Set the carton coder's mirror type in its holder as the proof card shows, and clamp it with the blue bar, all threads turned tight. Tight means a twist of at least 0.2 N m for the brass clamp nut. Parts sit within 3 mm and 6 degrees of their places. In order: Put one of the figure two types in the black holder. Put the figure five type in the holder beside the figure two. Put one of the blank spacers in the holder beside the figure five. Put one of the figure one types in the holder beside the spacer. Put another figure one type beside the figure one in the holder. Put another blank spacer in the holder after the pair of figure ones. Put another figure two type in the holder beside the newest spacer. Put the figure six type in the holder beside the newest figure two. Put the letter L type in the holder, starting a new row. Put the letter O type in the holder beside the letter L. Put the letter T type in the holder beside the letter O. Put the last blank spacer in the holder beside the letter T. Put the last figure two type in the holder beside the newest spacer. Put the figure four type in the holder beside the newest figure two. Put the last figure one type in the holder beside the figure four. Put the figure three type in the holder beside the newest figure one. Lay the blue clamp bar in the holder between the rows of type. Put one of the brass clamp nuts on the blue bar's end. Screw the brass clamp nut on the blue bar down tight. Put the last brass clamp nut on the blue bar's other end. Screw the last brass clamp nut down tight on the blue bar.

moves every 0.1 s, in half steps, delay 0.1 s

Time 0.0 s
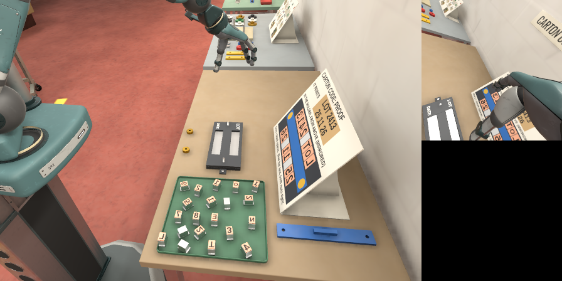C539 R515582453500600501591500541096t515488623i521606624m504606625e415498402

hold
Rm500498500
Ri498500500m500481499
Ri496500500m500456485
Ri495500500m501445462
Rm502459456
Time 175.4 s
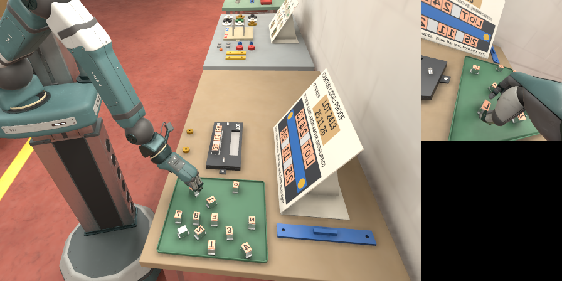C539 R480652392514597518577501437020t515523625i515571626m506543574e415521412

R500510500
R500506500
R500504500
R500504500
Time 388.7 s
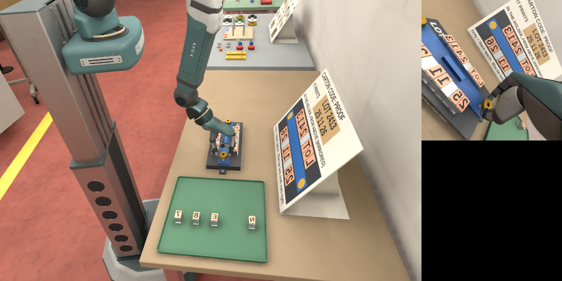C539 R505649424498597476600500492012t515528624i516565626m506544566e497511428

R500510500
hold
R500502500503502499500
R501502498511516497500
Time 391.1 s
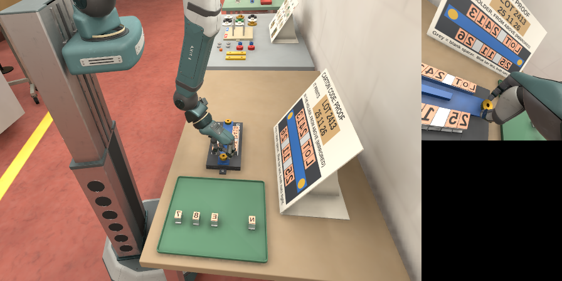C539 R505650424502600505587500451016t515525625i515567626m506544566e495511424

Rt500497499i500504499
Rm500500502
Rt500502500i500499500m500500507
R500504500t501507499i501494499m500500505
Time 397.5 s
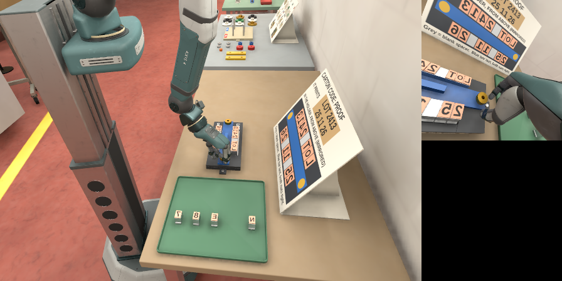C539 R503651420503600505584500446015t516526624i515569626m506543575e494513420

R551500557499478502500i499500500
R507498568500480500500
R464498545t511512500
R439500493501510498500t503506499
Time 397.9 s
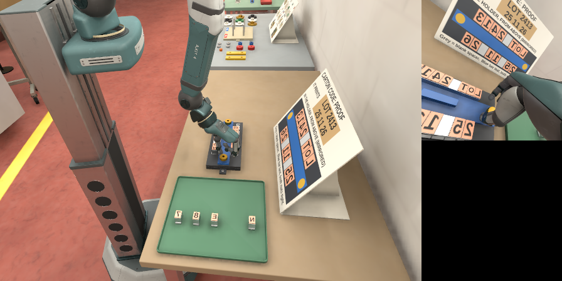C539 R508651429502600504590500456018t514523625i515568625m506543575e497512428

R449500443501524498500t500501500
R491502432502520501500i500496499
R535502451i500490499
R561500507499490502500i501497500
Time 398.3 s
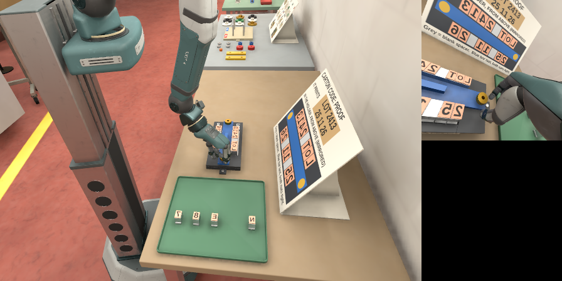C539 R503651420503600505584500446016t515525624i515569625m506543575e494513420

R551500557499478502500i500499500
R507498568498480499500
R464498545499492497500t512512500
R439500493501510498500t504506499
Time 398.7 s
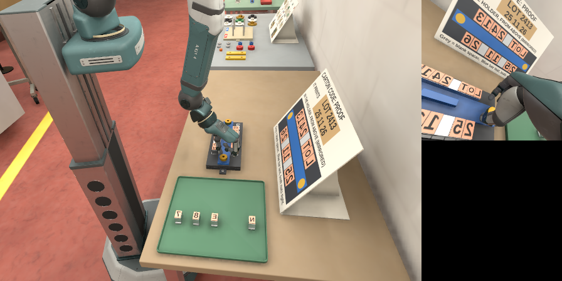C539 R508651429502600504590500456018t514523625i515568625m506543575e497512428

R449500443500524500500t501502500
R491502432502520501500t499500500
R535502451502508501500t499499500i500490499
R559500507500490500500i500497500
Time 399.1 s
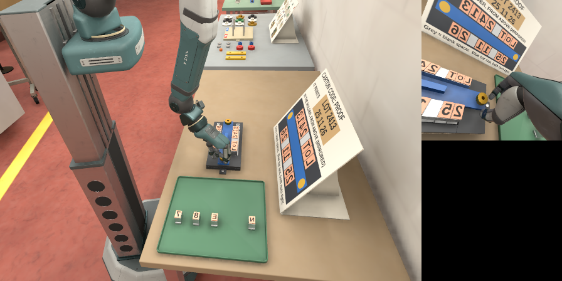C539 R503651420503600505584500446016t516526625i515569625m506543575e494513420

R551500557499478502500i500499500
R507498568500480500500i500501500
R464498545t511512500
R439500493501510498500t504506500
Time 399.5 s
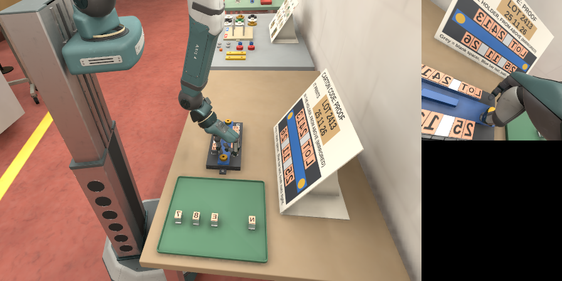C539 R508651429502600504590500456018t514523625i515568625m506543575e497512428

R449500443501524498500t501502500
R493502432502520501500t499499500
R535502451i499490499
R559500505500490500500
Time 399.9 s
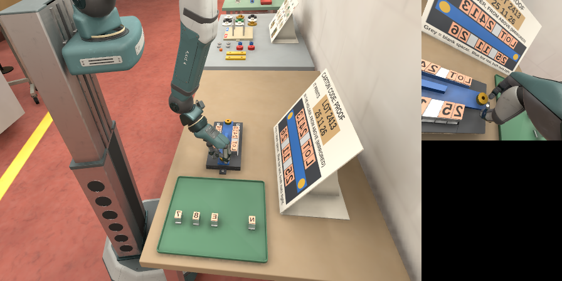C539 R503651420503600505584500446016t516526625i515570626m506543575e494513420

R551500557497478501500t499500500i500499500
R507498568498480499500
R463498547t511512500
R439502493500510500500t504506499
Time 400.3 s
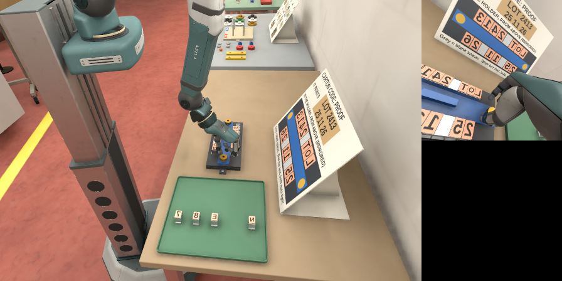C539 R508651429502600504590500456018t514523625i515568626m506543575e497512428

R447500444502524501500t501502500
R483502450502518501500t499500500
R514502477500504500500t499499500i499490498
R525500496i500496499
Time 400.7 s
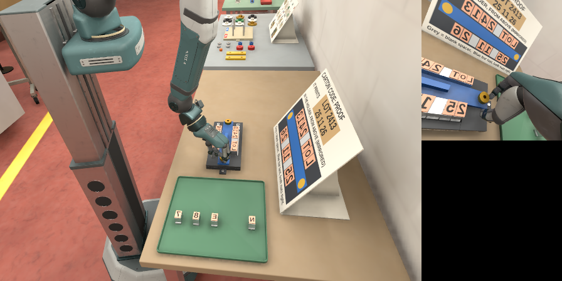C539 R502651422503600505585500447016t516526625i515570626m506543575e494514421

R513500500499498502500i500499500
hold
hold
hold
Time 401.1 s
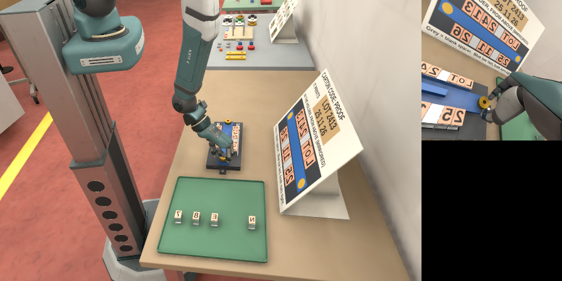C539 R504651421502600505586500448015t515525624i515568625m506543575e494513422

hold
hold
hold
R497502503
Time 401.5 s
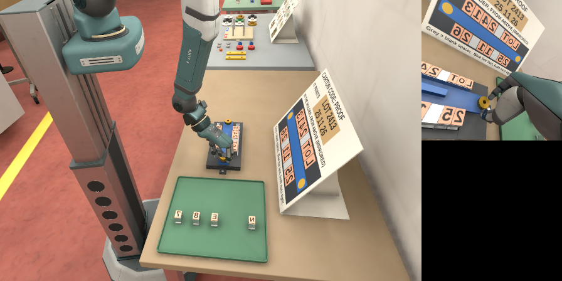C539 R504651422502600504585500448015t515525624i515568626m506543575e494513422

R497504503
R508504488500502500500
R525500475500504500500
R536500506500494500500
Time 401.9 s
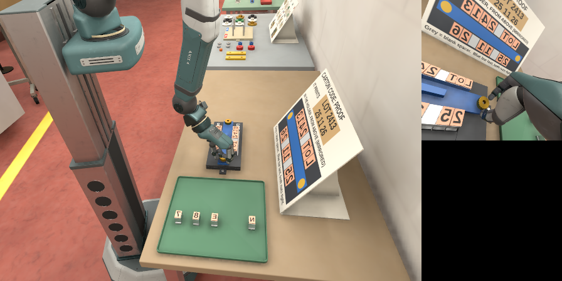C539 R505652420502600504585500447016t515525624i515568626m506543575e494513421

R537498546500482500500
R505498561498484499500t506506500
R467500544499494497500t510511500
R444502496501510498500t504507499
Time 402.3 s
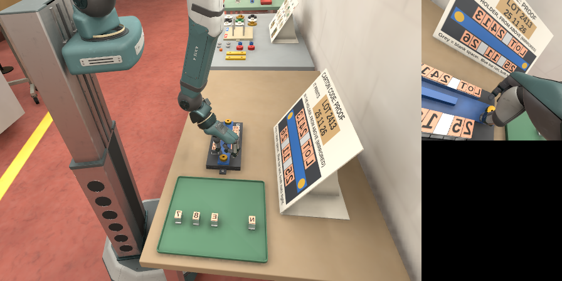C539 R508652428502600504589500455018t514523625i515568626m506543575e497513427

R453500451502520501500t500502500
R494502441501518503500t499499500
R535502457500506500500i500491498
R555500506500490500500i500497499
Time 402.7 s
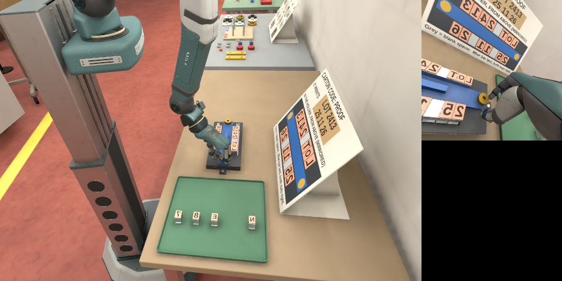C539 R503652420503600505584500446015t516526625i515569626m506543575e494514421

R545498549500480500500i499500500
R504498558500484500500t506505500i500501501
R465500541t509511499i500501500
R445500494500510500500
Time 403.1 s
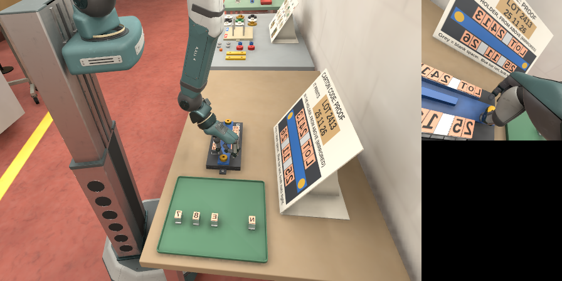C539 R507652428502600505589501455018t514523625i515569626m506543575e497513427

R455500451501520498500t501502500
R494502441500518500500t499500500
R533502456500506500500t499499500i500491499
R556500504499490502500
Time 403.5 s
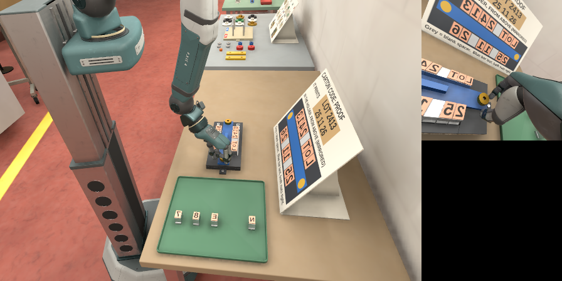C539 R503652420503600505584500446016t516526624i515570625m506543575e494514421

R545500549499480502500i500499500
R504498558500484500500
R465498543t512511500
R444500496501510498500t505507499
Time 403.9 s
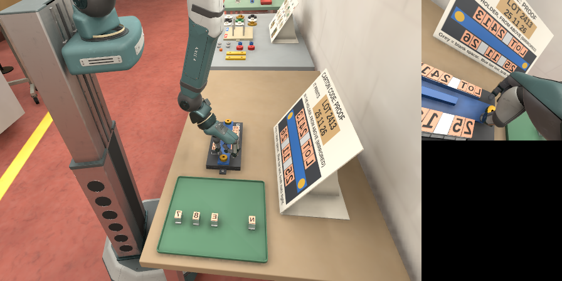C539 R507652428502600504589500455018t514523624i515568625m506543575e497513427

R455500451501520498500t501502500
R495502439502518501500
R532502454501506503500t499499501i499491499
R554500503499492502500
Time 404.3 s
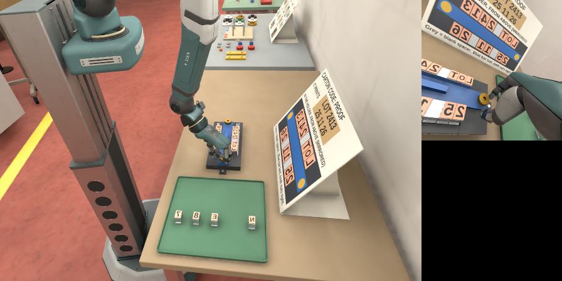C539 R503652420503600505584500446016t516526624i515570625m506543575e494514421

R545500549500482500500i500499500
R506498559499484497500
R465498541t511511499
R443500494500508500500
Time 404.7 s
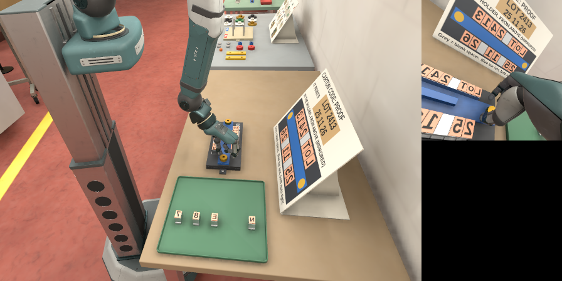C539 R508652428502600504589500455018t514523625i515568625m506543575e497513427

R452500455502520501500t501501499
R483502455t499499500
R512502477i499490499
R523500495500498500500
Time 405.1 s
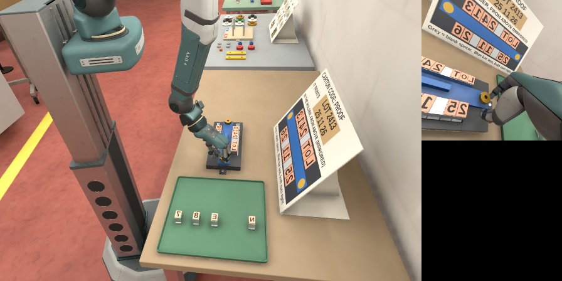C539 R502652422503600505585500447016t516526624i515570626m506543575e494515421

Ri500499500
hold
R497498497500500500500i500501500
hold
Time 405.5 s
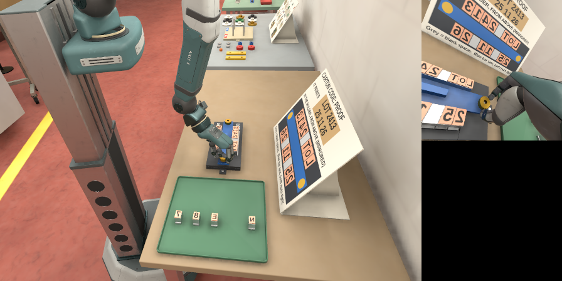C539 R504652422503600505585500448015t515525624i515568626m506543575e494514422

R500500500
hold
hold
R502496501t500497500i500503500
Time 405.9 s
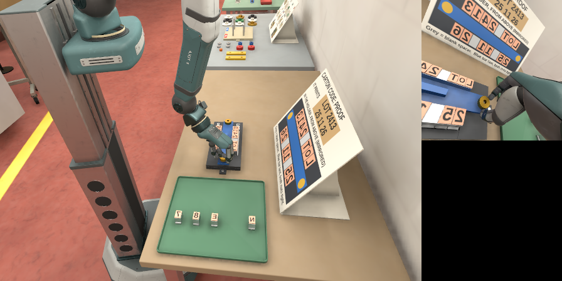C539 R504652422503600505585500448016t515525624i515568626m506543575e494514421

R503490505
R504480508500498500500
R504472508
R503468505500496500500
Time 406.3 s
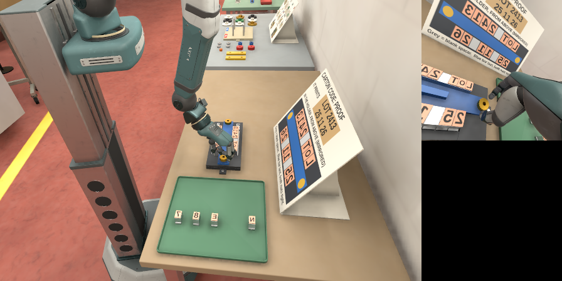C539 R505649422503600505586500449020t515522624i515571626m506543575e494512422

R497464508498496499500t500495500i500506500
R491450520497490501500t500486500i500514500
R484436537495484503500i500513500
R479430546494480504500
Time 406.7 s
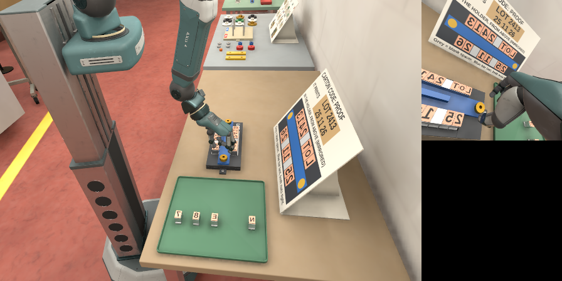C539 R503640425502600503588500453033t515514624i515580626m506543575e493503425

R479434546494478504500
R486452535495484503500
R492472523497490501500
R496486511
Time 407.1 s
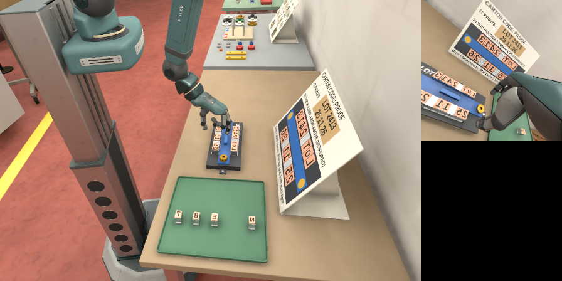C539 R499628433500600499594500465041t515508624i515585626m506543575e490490432

R498492506500496500500
hold
hold
R500500500500500500500
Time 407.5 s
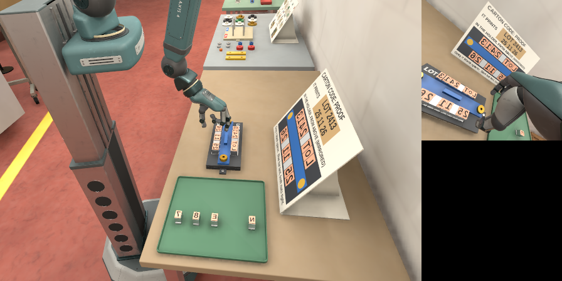C539 R499627434500600499594500467041t515508624i515585626m506543575e490488434

hold
R500500500
hold
hold
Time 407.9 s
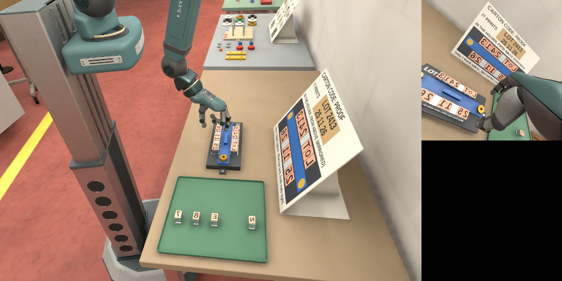C539 R499627434500600499594500467041t515508624i515585626m506543575e490488434

hold
hold
hold
hold
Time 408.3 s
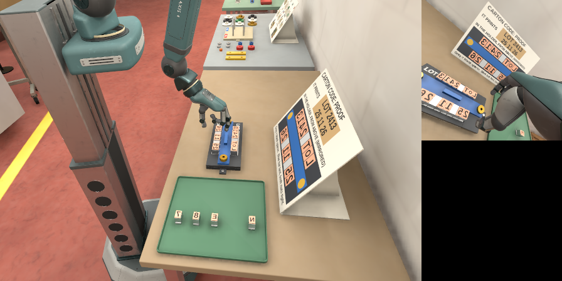C539 R499627434500600499594500467041t515508624i515585626m506543575e490488434

done
